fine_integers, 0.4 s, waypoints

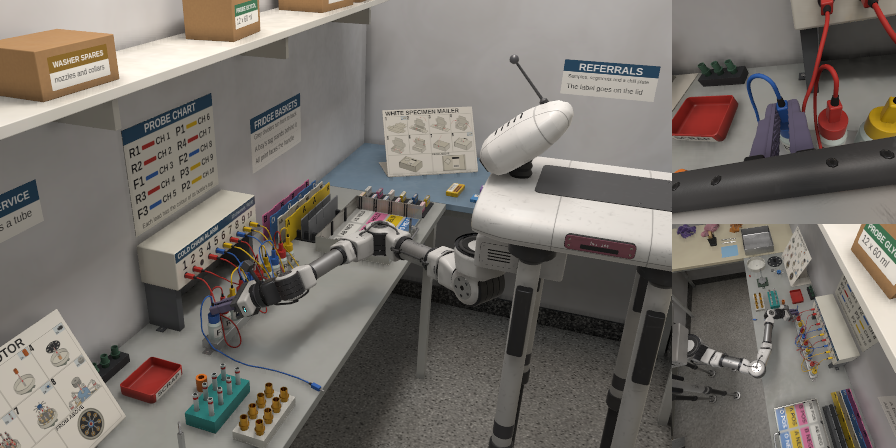R 888 212 968, 89 20 -40, 22 -98 0, 11. Base. Camera 18 1495 1934, 34 -84 -43, -93 -38 0
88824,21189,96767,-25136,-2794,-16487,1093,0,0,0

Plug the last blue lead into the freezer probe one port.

88820,21190,96769,-25155,-2801,-16466,2494,-10,1,-1
